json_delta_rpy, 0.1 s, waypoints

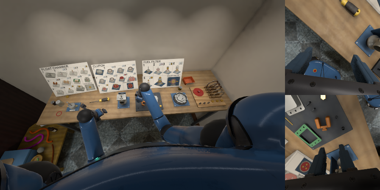R 520 -71 129, 20 16 -97, -86 51 -9, 32. L 418 250 174, 37 4 -93, 40 -91 13, 94. Base. Camera 98 -15 864, 53 -11 -84, -21 -98 0

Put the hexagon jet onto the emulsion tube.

{"right": {"position": {"x": -31.0, "y": -68.4, "z": -41.3}, "rotation": {"roll": -7.5, "pitch": 8.0, "yaw": 26.6}}, "left": {"position": {"x": -0.5, "y": -0.4, "z": -0.6}, "rotation": {"roll": -0.1, "pitch": 0.2, "yaw": 0.0}}, "base": {"forward": 0.2, "left": 0.2, "turn_left": 0.0}}
